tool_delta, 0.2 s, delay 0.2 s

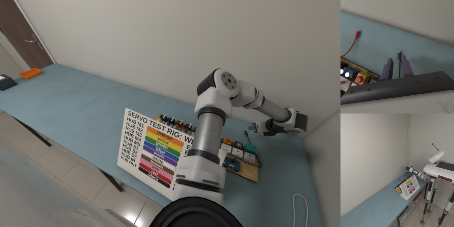R 446 559 446, -7 83 55, 99 -1 13, 23. Base. Camera 644, 0 71 71, 100 0 0

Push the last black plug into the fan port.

R485503533489517517500 B500500500
